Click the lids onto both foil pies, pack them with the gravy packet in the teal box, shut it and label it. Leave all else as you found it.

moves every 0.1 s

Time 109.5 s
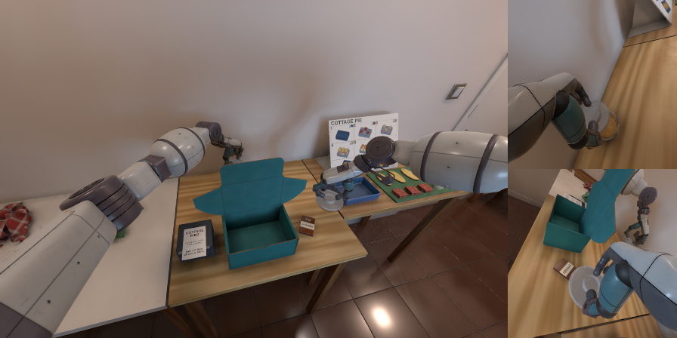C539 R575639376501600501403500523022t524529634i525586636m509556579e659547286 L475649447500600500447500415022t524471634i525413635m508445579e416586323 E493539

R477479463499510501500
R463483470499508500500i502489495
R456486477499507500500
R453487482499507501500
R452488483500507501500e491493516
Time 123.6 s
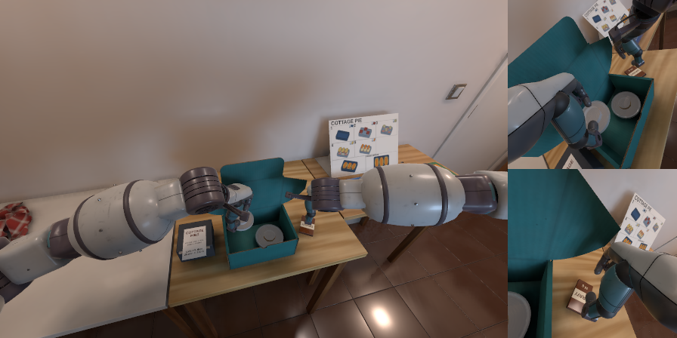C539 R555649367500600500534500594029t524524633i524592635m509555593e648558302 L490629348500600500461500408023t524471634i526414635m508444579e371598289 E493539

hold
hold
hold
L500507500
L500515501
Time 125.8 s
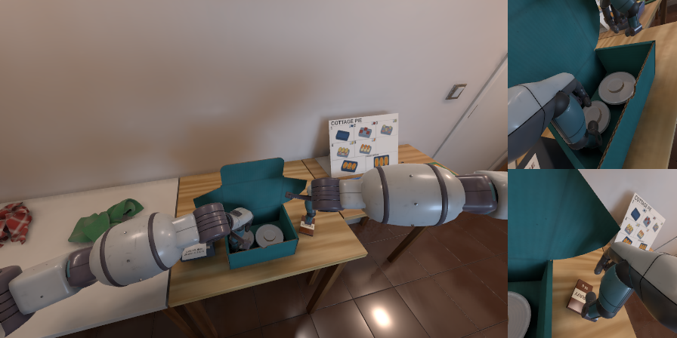C539 R555649367500600500534500594029t524524633i524592635m509555593e648558302 L490660349499600500461499408023t524471634i526414635m508444579e372610280 E493539

L500505500
L500505500
L500506500500500499500
L500506500
L500499500500500500500
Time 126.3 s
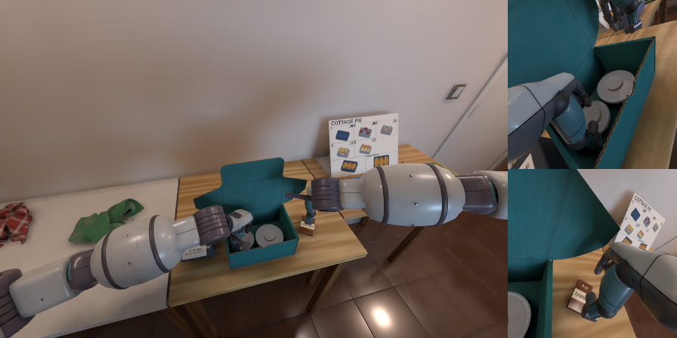C539 R555649368500600500534500594029t524524633i524592635m509555593e648558302 L490662349500600500460500408023t524472634i526414635m508444579e372611279 E493539

L500499500
hold
hold
hold
hold
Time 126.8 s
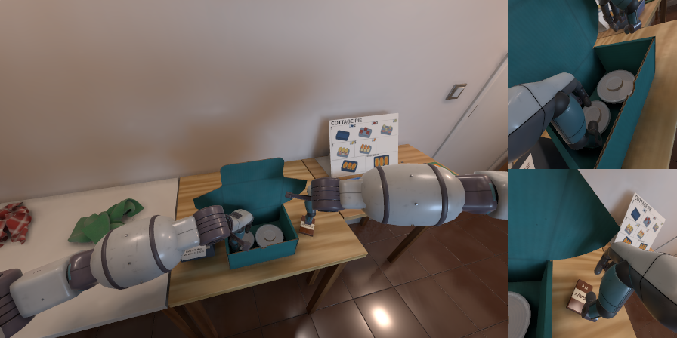C539 R555649367500600500534500594029t524524633i524592635m509555593e648558302 L490662349500600500460500408023t524472634i526414635m508444579e372611279 E493539

Lt501494498i501506497
L500500500t500499500i500501500
Lt500501500i500499500
hold
Lt500502500i500498500
Lt500503500i499496500m500501505
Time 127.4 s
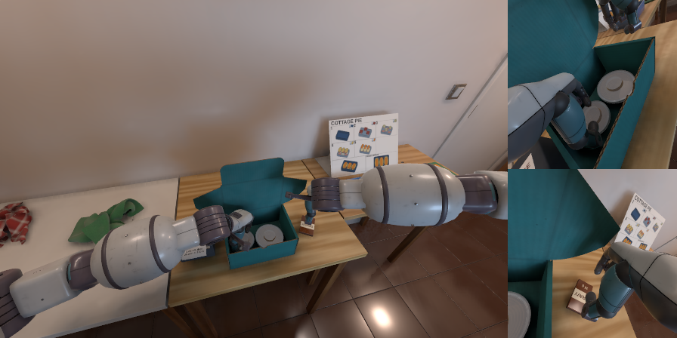C539 R555649368500600500534500594029t524524633i524592635m509555593e648558302 L490662349500600500460500408025t524473634i526413635m508444579e372611279 E493539

Lt500504499i499495500m500500507
Lm500500507
Lm500500507
Lm500501506
Lm500501505
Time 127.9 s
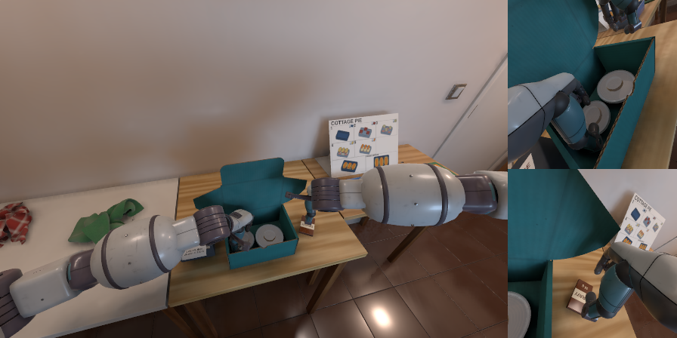C539 R555649367500600500534500594029t524524633i524592635m509555593e648558302 L490662349500600500460500408030t524477633i525408635m508445589e372611279 E493539

Lm500501503
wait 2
Ri500501501 Lm500500501
Rt500496507i500507509m499501509
Rt501484517i501520518m498512536
Rt500472518i502531516m497546556
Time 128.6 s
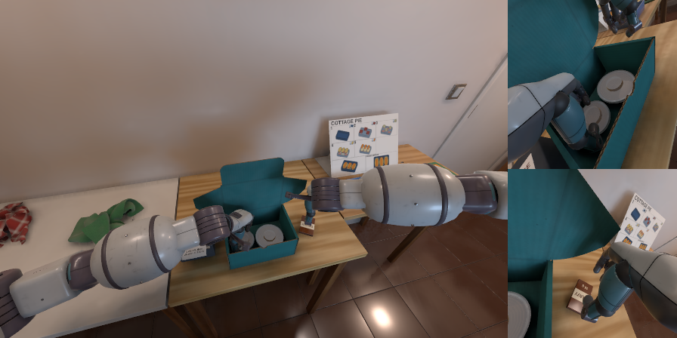C539 R555649368500600500534500594048t525514646i524607650m507558617e648558302 L490662349500600500460500408030t524477633i525408635m508446593e372611279 E493539

Rt499469511i505527508m498571549
Rt499478503i505513502m499563525
Rt497490499i504505499m500529504
Rt498496499m500512499
Rm500505500
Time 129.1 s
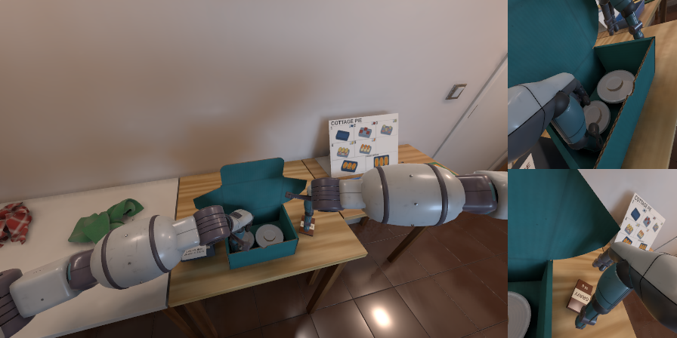C539 R555649368500600500534500594119t522486652i530625655m506627654e648558302 L490662349500600500460500408030t524477633i525408635m508446593e372611279 E493539

hold
hold
Rt500501500i500503499m500499500 L500492500
Rt500504501i500500499m500496500 L500483500
Rt500507502i500499500m500492500 L500470500
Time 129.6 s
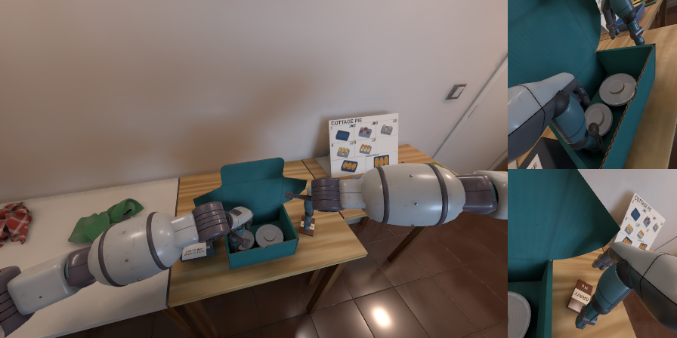C539 R555649368500600500534500594116t522488652i530622656m506628655e648558302 L490657349500600500461500408030t524477633i525408635m508446593e372610280 E493539

Rt500509501i500500499m500490500 L500461498
Rm500495500 L500454496e497481514
Ri500505498m500496500 L500455490e496480513
Ri500506498 L499468475
Rt500504501m500498500 L496484460
